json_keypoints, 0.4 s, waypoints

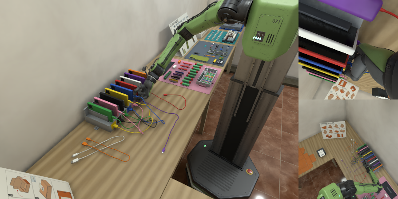R 381 -514 94, 100 -6 3, 3 7 -100, 0, tips 19 37 105, 18 58 107, 6 45 62, -10 44 55. Base. Camera 978 149 789, -58 -52 -63, -66 75 -2
{"arm": {"points": [261.2, -506.7, 90.8, 380.6, -514.7, 104.2, 381.2, -513.4, 84.2], "thumb": [18.5, 37.3, 105.4], "index": [18.4, 58.1, 107.2], "middle": [6.4, 45.3, 62.3], "ring": [-10.2, 43.6, 55.5]}, "base": [0.0, 0.0, 0.000]}

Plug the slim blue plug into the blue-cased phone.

{"arm": {"points": [262.9, -507.0, 94.4, 382.4, -518.9, 103.3, 382.3, -518.3, 83.3], "thumb": [21.5, 55.0, 95.3], "index": [22.4, 39.1, 94.3], "middle": [6.4, 44.4, 63.1], "ring": [-10.1, 42.7, 56.3]}, "base": [0.0, 0.0, -0.001]}
